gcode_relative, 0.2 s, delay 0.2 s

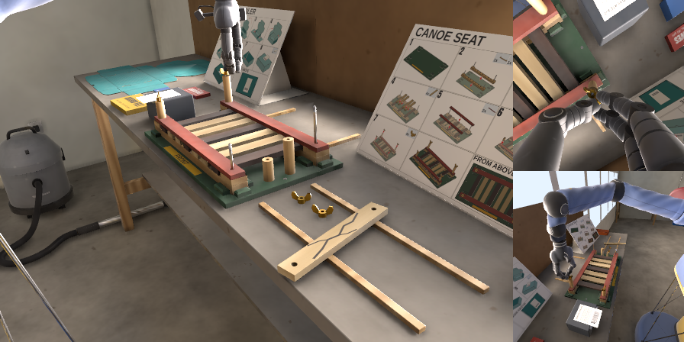R 803 170 973, 2 7 -100, 58 81 7, 0, tips 0 -8 175, 15 5 177, -15 2 176. Base. Camera 256 -957 1244, 42 80 -43, 86 -50 -8

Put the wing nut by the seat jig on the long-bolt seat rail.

G91 G1 X-4.2 Y-5.0 Z-0.2 A-0.4 B0.1 C-17.7 S0.0
